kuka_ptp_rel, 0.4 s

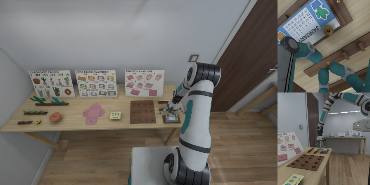R joints 16 49 105 0 25 -16, 546 -143 59, 1 0 -100, 100 -1 1, 20, tips 0 -18 133, 113 -37 129, 10 14 133, -11 15 133, -111 -36 131. Torso joints 797. Base. Camera 21 184 936, 66 -2 -75, -3 -100 0

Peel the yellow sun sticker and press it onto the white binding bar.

PTP_REL {A1 1.53, A2 0.17, A3 5.98, A4 -0.30, A5 -5.88, A6 -0.78}
GRIP(19.1)
SET_ring({ring_x 0.8, ring_y -1.1, ring_z -0.7})
